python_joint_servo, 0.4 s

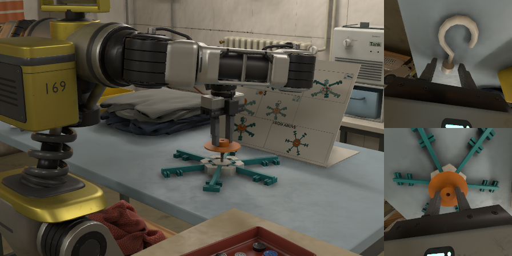R joints 83 31 -91 105 -97 87 -7, 413 -86 882, 0 1 -100, 99 -17 0, 35. L joints 56 87 -94 44 -41 85 41, 245 630 818, 6 -48 -87, 99 11 0, 52. Torso joints 387. Base. Camera -566 -936 1269, 69 68 -26, 70 -71 0
right.servo_j([1.449, 0.542, -1.588, 1.828, -1.694, 1.512, -0.114])
right.gripper.move(0.035)
left.servo_j([0.986, 1.524, -1.646, 0.770, -0.716, 1.481, 0.712])
left.gripper.move(0.052)
torso.move(0.387)
base.move(0.000, 0.000, 0.000)

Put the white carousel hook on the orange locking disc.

right.servo_j([1.449, 0.542, -1.587, 1.827, -1.693, 1.512, -0.115])
right.gripper.move(0.025)
left.servo_j([0.989, 1.528, -1.642, 0.778, -0.727, 1.479, 0.720])
left.gripper.move(0.000)
